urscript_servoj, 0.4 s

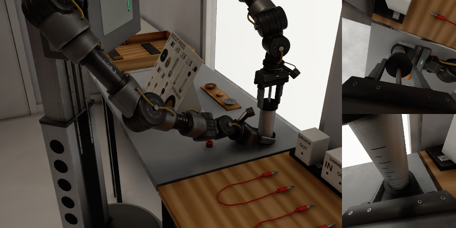R joints 36 -3 -74 49 7 -7 -140, 618 129 20, 66 63 -41, 69 -72 0, 73. L joints 93 5 -127 64 -57 19 -71, 619 130 156, 0 -1 -100, -70 -71 1, 65. Torso joints 877. Base. Camera 689 -1084 748, -30 83 -47, 95 32 -2
servoj([0.6253, -0.0449, -1.2859, 0.8492, 0.1159, -0.1226, -2.4380]) # right
rq_move(86) # right
servoj([1.6317, 0.0791, -2.2207, 1.1177, -0.9953, 0.3295, -1.2311]) # left
rq_move(105) # left
set_torso([0.877])
set_base([0.000, 0.000, 0.0000])

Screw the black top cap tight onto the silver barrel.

servoj([0.6266, -0.0417, -1.2888, 0.8552, 0.1159, -0.1254, -2.4346]) # right
rq_move(109) # right
servoj([1.6364, 0.0749, -2.2327, 1.1229, -0.9855, 0.3321, -2.1574]) # left
rq_move(128) # left
set_base([0.000, 0.000, -0.0005])
